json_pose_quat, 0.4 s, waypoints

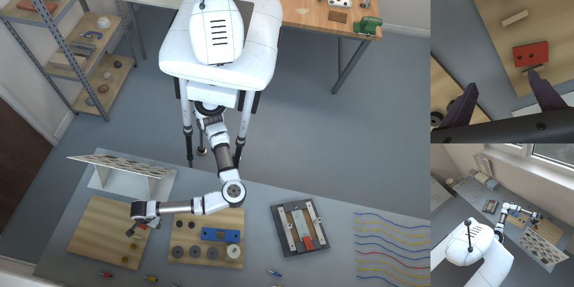R 693 -166 71, -1 0 -100, -20 -98 0, 72. Base. Camera 888 141 1284, -48 -8 -87, -22 98 3
{"arm": {"position": [0.693, -0.166, 0.071], "rotation": [0.001, -0.995, 0.098, 0.003], "gripper": 0.072}, "base": [0.000, 0.000, 0.000]}

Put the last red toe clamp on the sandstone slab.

{"arm": {"position": [0.699, -0.225, 0.051], "rotation": [0.002, -0.993, 0.122, 0.001]}}
